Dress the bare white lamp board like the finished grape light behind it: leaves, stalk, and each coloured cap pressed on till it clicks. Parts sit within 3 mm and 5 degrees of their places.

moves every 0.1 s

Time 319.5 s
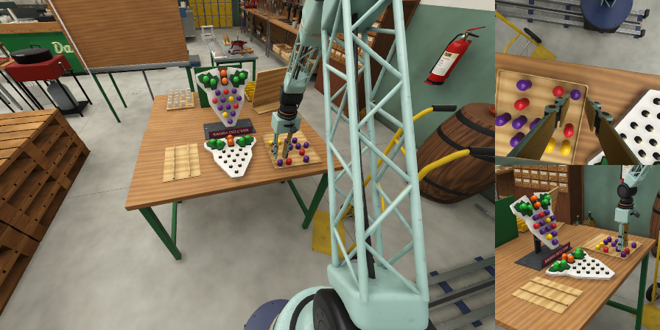C544 R542667449499600501403499476040e544489377

R508510496
R503509498
R500507500
hold
R500501500
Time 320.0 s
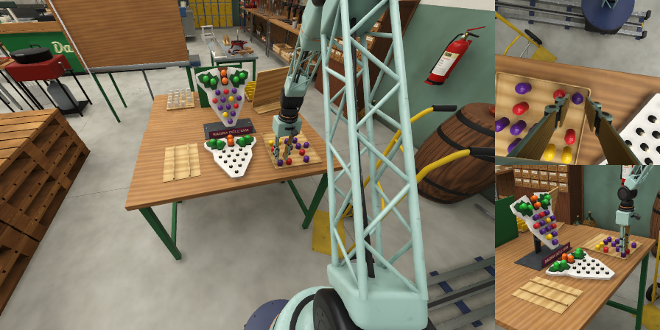C544 R545671448500600500403500476040e545491379

hold
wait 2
R500506500
R500512500
R500516500
R500514500
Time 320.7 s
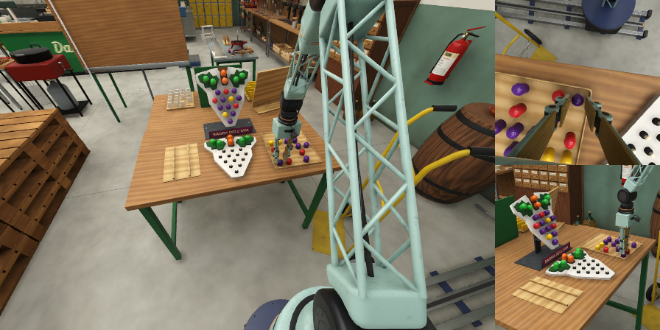C544 R545675448500600500403500476040e545493381

R500509500
R500504500
hold
R500500500500500500460
hold
hold
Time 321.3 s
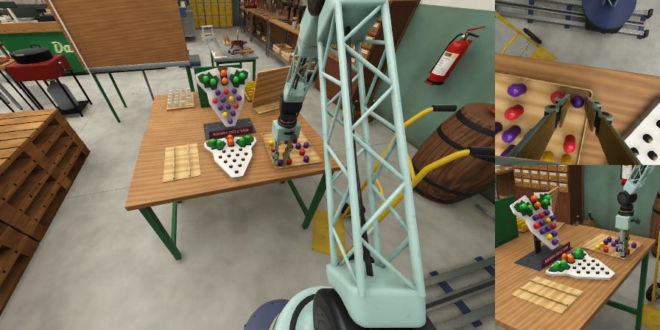C544 R545678448500600500403500476040e545495382

hold
hold
hold
hold
hold
hold
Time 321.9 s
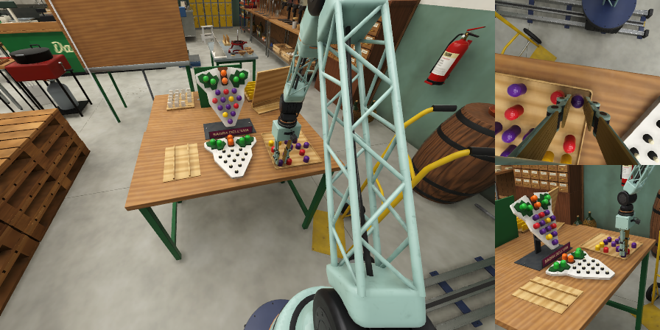C544 R545678448500600500403500476033e545495382

hold
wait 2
R500489500
R499479500
R492471502
R484473505
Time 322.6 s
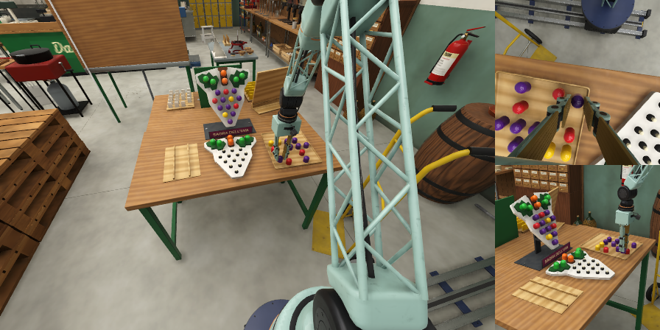C544 R542669448500600501403500476033e545490378

R470475509
R459478512
R450486515
R446492516
R444496516
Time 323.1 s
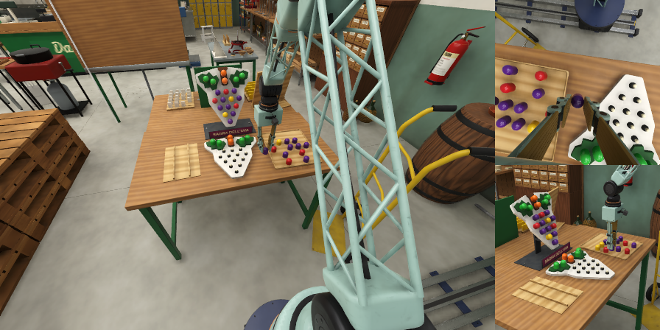C544 R519660455501600499403501476033e531489376

R444499516
R445500516
R445501516
R445501516
R445501516
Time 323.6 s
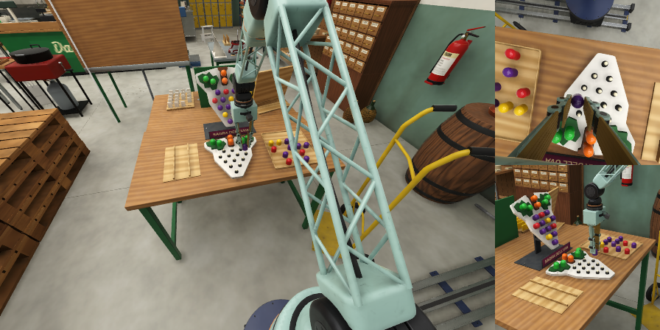C544 R490660463501600499403501476033e514496379

R445501517
R446502517
R450504515
R457505512
R468507509
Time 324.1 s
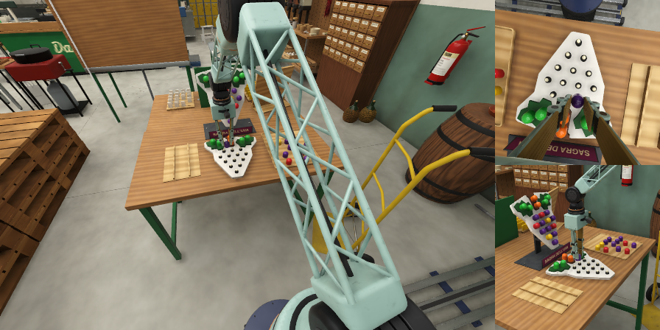C544 R467662470502600499403501476033e499506382

R479507507
R490508504
R498509501
R501507500
R501504500
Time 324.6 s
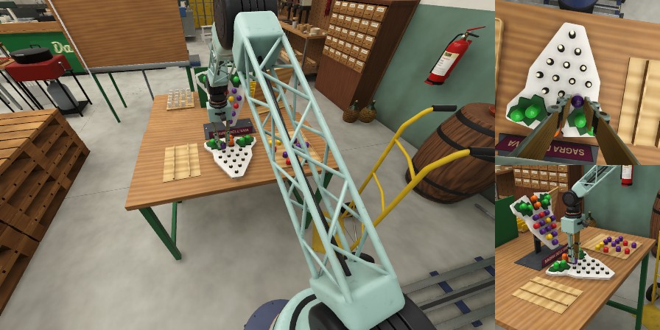C544 R461666471500600500403500476033e496510383

hold
hold
hold
R500507500
R500515500
R500520501
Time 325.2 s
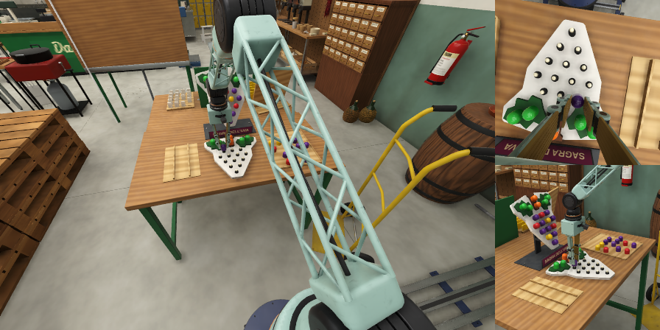C544 R461669471500600500403500476033e495512385

R500517500
R500511500
R500505500500501500510
R501501500500501500506
hold
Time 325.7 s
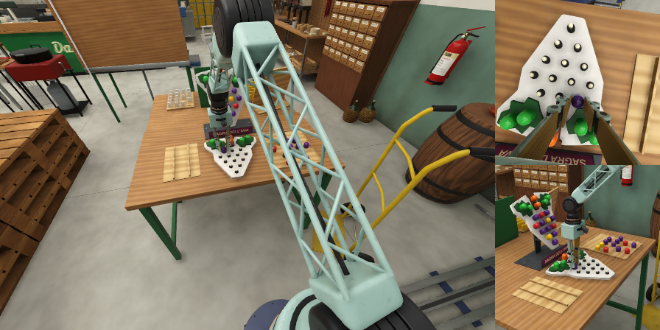C544 R461674472500600500403500477039e495515386

hold
hold
hold
R500492500
R499485500
R500486500
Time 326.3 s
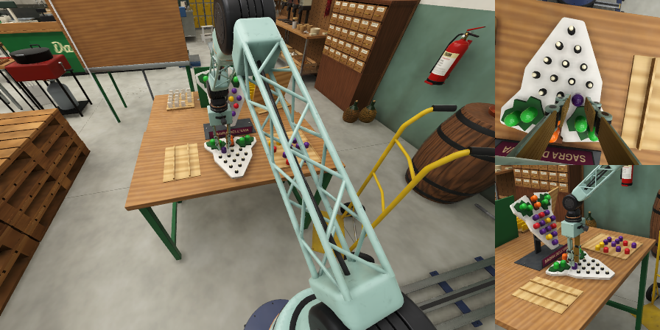C544 R461670472500600500403500477039e495513386

R500494500
hold
R500499499500500500461
R500500500
hold
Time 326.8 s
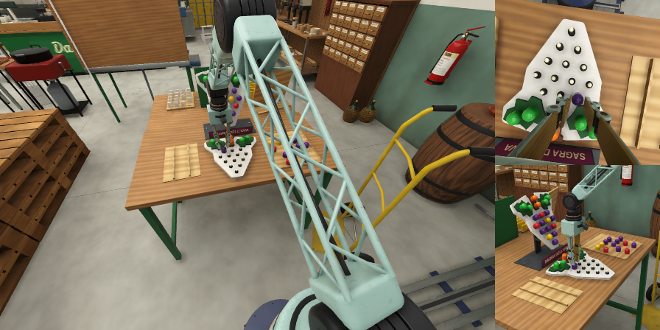C544 R461669472500600500403500477029e495512385

hold
hold
hold
R500501500
R500506500
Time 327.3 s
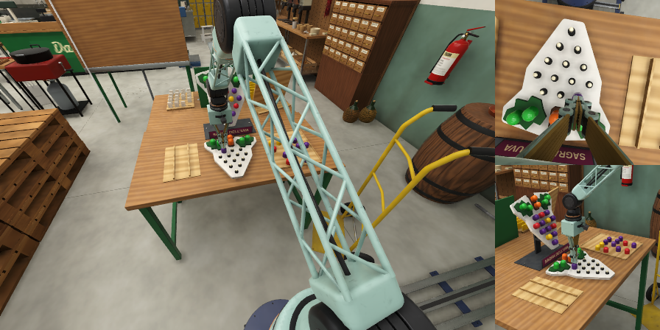C544 R461670472500600500403500477000e495513385

R500511500
R500514500
R500516500
R500517500
hold
hold
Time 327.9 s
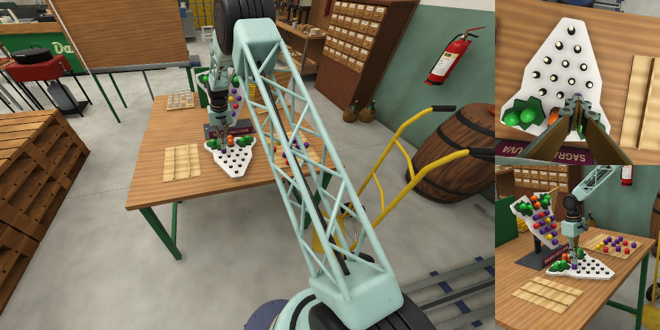C544 R461671472500600500403500477000e495514386

R500503500
R501491500500500499534
R508487500
R518487501
R532493503
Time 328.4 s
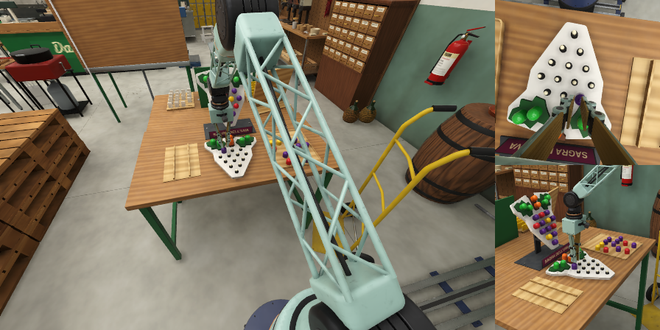C544 R464667472501600500403501477025e497510384

R544494504
R554495504
R558498504
R559499504
R559499505
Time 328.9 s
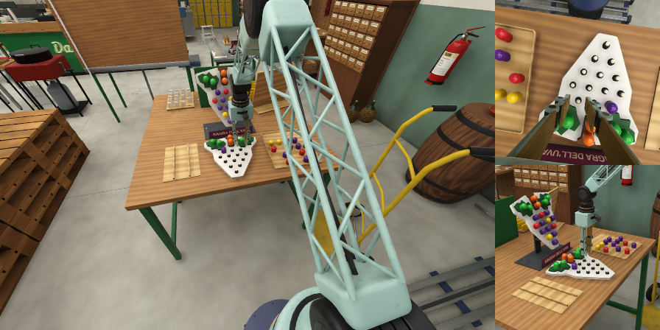C544 R488665474500600500403500477040e514505386

R560500505
R559500505
R559501504
R558502504500500499500
R553504504
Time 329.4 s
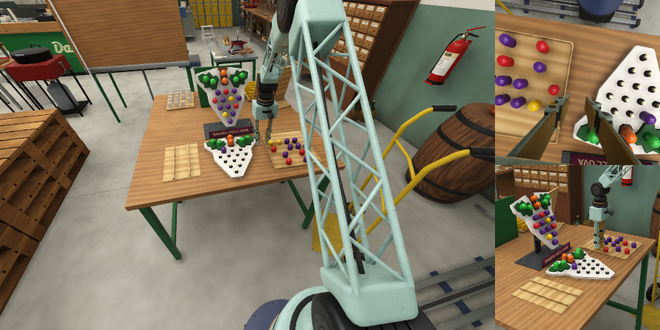C544 R519665476499600500403499477040e532503388

R547505504
R535507503
R523509502
R510509501
R503509500
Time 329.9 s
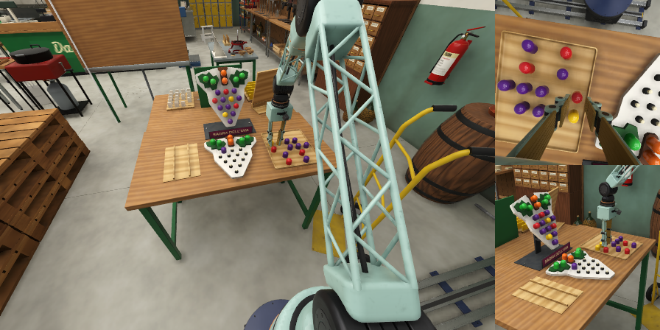C544 R538669478499600500403499477040e542506390

R500506500
R500504500
hold
hold
hold
R500506501
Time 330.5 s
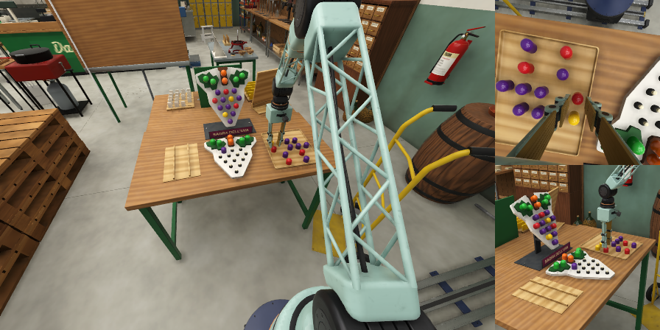C544 R538671478500600500403500476040e541507391

R500512501
R500516500
R500514499
R500509499
R500504500
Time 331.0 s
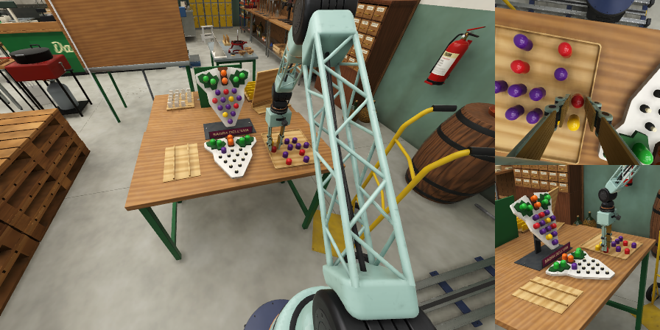C544 R538678478500600500403500477040e541511393

hold
R500500501500500500460
hold
hold
hold
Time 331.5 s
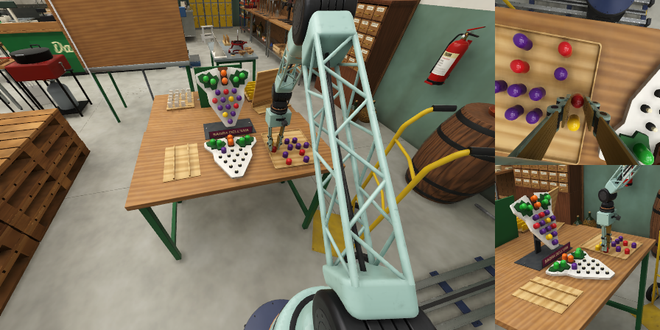C544 R538678478500600500403500477033e541511393

hold
hold
R500489500
R499478500
R492471499
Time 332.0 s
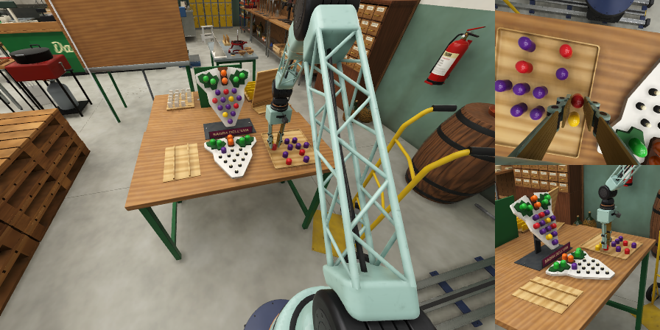C544 R538672478500600501403500477033e541508392

R483473499
R468476498
R455478497
R446486497
R442490497
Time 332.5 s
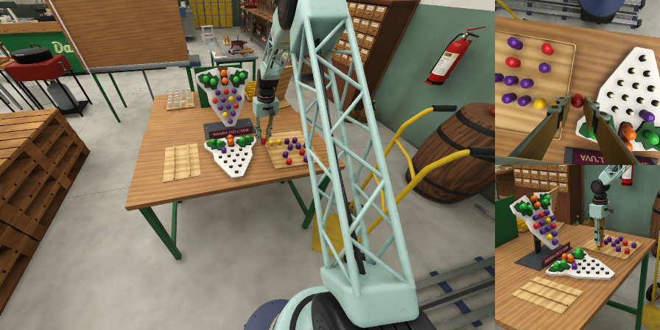C544 R517661477501600500403501477033e531502386

R441496497
R441499497
R442501497
R442502496
R446504497
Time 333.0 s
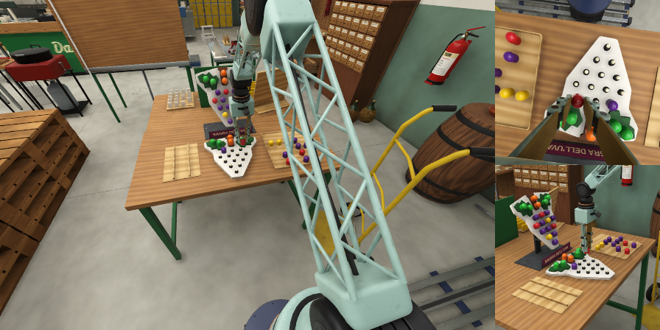C544 R487661475501600500403501477033e513504385

R453505497
R466507498
R478507499
R490508500
R497509499
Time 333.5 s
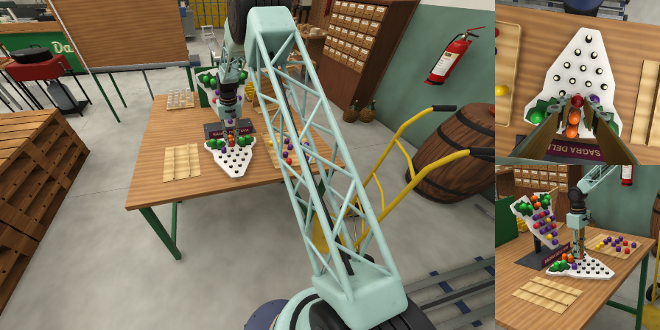C544 R474664474501600500403501477033e503508385

R500507500
R501504500
hold
hold
hold
R500508500
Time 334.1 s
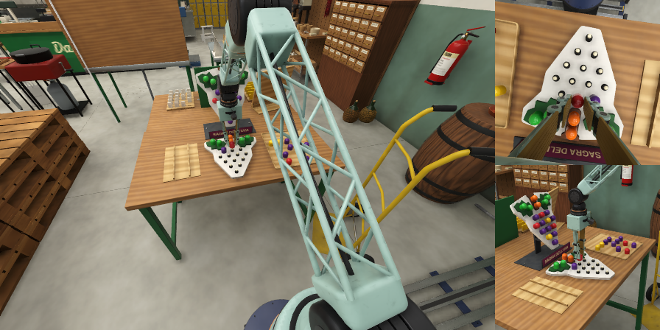C544 R474666474500600500403500477033e503509385

R499516500
R499520500
R500516500
R500510500
R500507500501499500510
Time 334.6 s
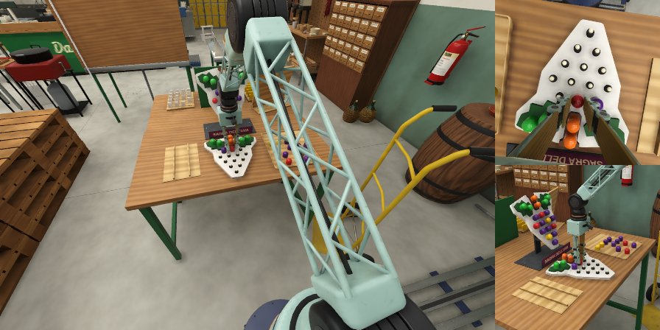C544 R474674474500600500403500477033e502514388

R500502500500499500506
R500500500500500500500
hold
hold
hold
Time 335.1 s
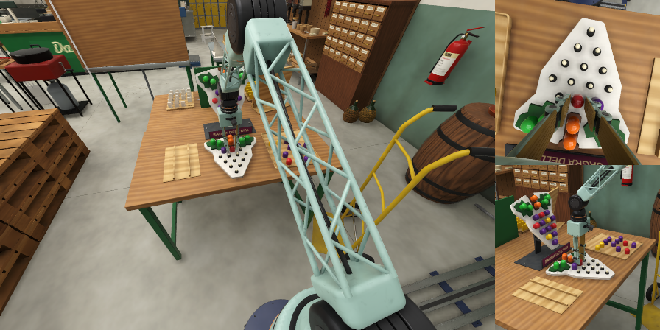C544 R474674474500600500403500476039e502514388

hold
R500492500
R500486500
R500486500
R500494500
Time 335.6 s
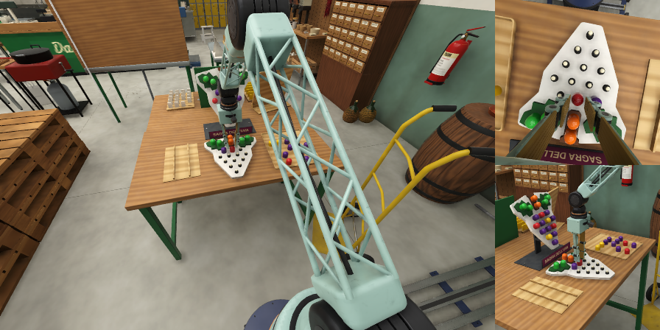C544 R474670474500600500403500476039e503511387

R500499500
R500499500500500500461
hold
hold
hold
